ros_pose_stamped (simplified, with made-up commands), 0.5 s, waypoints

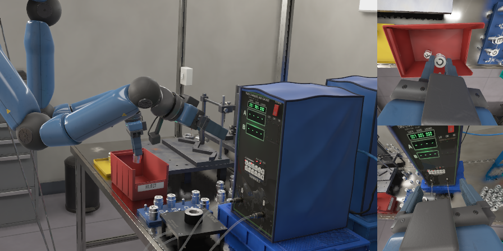R 721 -107 398, 60 64 -49, 73 -69 0, 94. L 364 378 159, 13 7 -99, 50 -87 0, 29. Base. Camera 925 -1306 707, -21 95 -24, 97 22 4
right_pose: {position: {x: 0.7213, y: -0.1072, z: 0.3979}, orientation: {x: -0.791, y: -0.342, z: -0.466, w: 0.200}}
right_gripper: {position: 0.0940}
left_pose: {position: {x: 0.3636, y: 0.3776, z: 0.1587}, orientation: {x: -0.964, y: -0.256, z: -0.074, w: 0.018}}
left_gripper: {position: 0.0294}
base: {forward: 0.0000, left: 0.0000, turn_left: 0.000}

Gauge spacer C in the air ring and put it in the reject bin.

right_pose: {position: {x: 0.7213, y: -0.1073, z: 0.3979}, orientation: {x: -0.791, y: -0.342, z: -0.466, w: 0.201}}
left_pose: {position: {x: 0.3655, y: 0.3787, z: 0.0762}, orientation: {x: -0.966, y: -0.257, z: -0.027, w: 0.007}}
left_gripper: {position: 0.0004}
base: {forward: 0.0001, left: -0.0001, turn_left: 0.000}
